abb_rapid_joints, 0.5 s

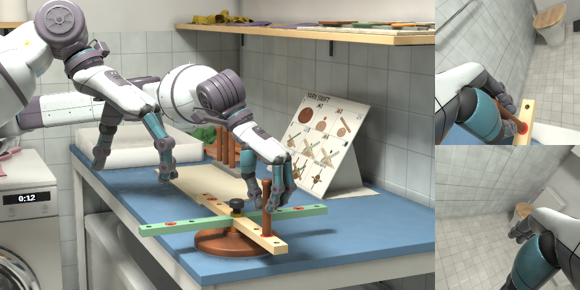R joints 134 84 -64 104 72 -96 43, 640 -609 291, 0 0 -100, 87 -49 0, 119, tips 21 -14 152, 30 130 154, 6 130 155. L joints 133 -3 -85 62 72 -67 38, 876 -307 145, 1 0 -100, -86 50 -1, 9, tips 21 -44 153, 34 -73 155, 8 -72 154. Torso joints 288. Camera 795 -1773 547, -1 98 -19, 100 1 -1
T_ROB_R: MoveAbsJ [133.9,84.4,-64.3,104.3,71.7,-96.4,42.6], vmax, fine, tool0;
T_ROB_R: g_MoveTo 119.0;
T_ROB_R: Set_thumb [21.3,-13.6,151.9];
T_ROB_R: Set_index [29.9,129.6,153.6];
T_ROB_R: Set_middle [5.7,130.3,154.5];
T_ROB_L: MoveAbsJ [133.0,-2.8,-85.3,61.9,71.7,-67.0,38.2], vmax, fine, tool0;
T_ROB_L: g_MoveTo 8.7;
T_ROB_L: Set_thumb [21.4,-43.6,153.1];
T_ROB_L: Set_index [33.5,-73.1,154.7];
T_ROB_L: Set_middle [8.4,-72.2,153.7];
Set_torso [288.0];

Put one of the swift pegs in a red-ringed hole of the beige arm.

T_ROB_R: MoveAbsJ [133.8,84.4,-64.3,104.3,71.7,-96.3,42.6], vmax, fine, tool0;
T_ROB_R: Set_thumb [21.2,-13.5,151.9];
T_ROB_R: Set_index [30.0,129.5,153.6];
T_ROB_R: Set_middle [5.7,130.2,154.5];
T_ROB_L: MoveAbsJ [132.7,-2.7,-85.3,62.3,71.4,-66.8,38.5], vmax, fine, tool0;
T_ROB_L: g_MoveTo 6.1;
T_ROB_L: Set_thumb [22.4,-43.6,153.1];
T_ROB_L: Set_index [33.5,-72.1,154.7];
T_ROB_L: Set_middle [8.4,-71.2,153.7];
